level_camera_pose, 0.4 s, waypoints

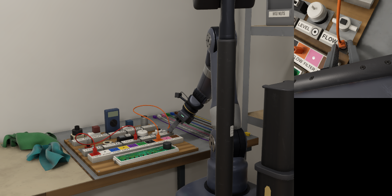R 99 492 1536, -61 76 23, 35 -1 94, 23. Base. Camera 547, -1 22 98, 100 3 0
R525623634439576523535499594023 B500500500

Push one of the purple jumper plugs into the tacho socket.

R527620633439576523535499594023
